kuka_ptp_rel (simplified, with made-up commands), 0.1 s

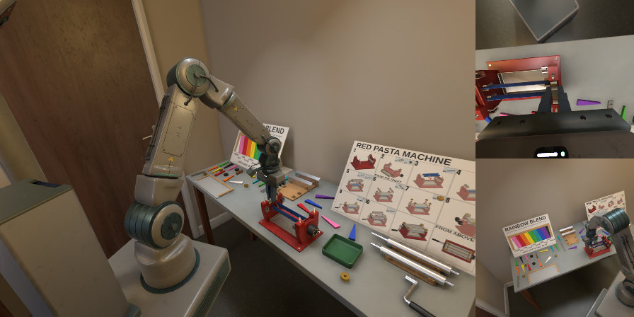R joints 5 28 -24 117 19 39 -12, 456 -183 882, -1 2 -100, 50 87 1, 11. Torso joints 492. Base. Camera -248 -415 1371, 82 42 -38, 40 -91 -13

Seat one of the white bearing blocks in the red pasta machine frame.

PTP_REL {A1 0.11, A2 0.24, A3 0.09, A4 -0.15, A5 0.09, A6 -0.04, A7 -0.07}
GRIP(0.0)
